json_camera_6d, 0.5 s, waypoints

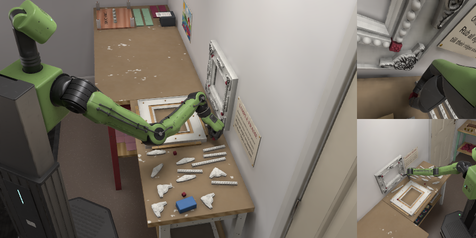R 174 86 1672, -4 76 64, 87 34 -35, 3, tips 15 33 124, 16 58 126, 7 44 64, -10 42 56. Base. Camera 1171, 3 -77 -64
{"arm": {"position": [0.174, 0.086, 1.672], "rotation": [0.484, -0.550, 0.680, 0.874, 0.337, -0.350], "gripper": 0.003, "thumb": [0.015, 0.033, 0.124], "index": [0.016, 0.058, 0.126], "middle": [0.007, 0.044, 0.064], "ring": [-0.010, 0.042, 0.056]}, "base": [0.000, 0.000, 0.000]}

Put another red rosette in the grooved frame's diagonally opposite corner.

{"arm": {"position": [0.176, 0.045, 1.636], "rotation": [0.486, -0.547, 0.681, 0.873, 0.333, -0.356], "gripper": 0.000, "thumb": [0.016, 0.043, 0.122], "index": [0.017, 0.049, 0.122], "middle": [0.007, 0.045, 0.062], "ring": [-0.010, 0.042, 0.056]}, "base": [0.000, 0.000, 0.000]}
